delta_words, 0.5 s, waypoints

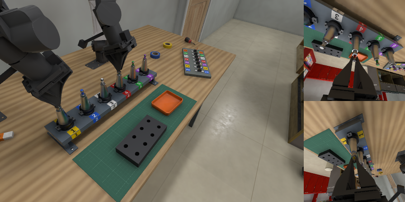R -234 321 307, 31 90 29, -68 0 73, 9. L -93 321 504, 40 90 -15, 36 -1 93, 10. Camera 472, 6 69 72, 100 -9 0

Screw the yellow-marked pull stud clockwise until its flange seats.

R left 1 away 2 cw 64 close 9 L right 1 away 1 cw 64 tipleft 1 close 10
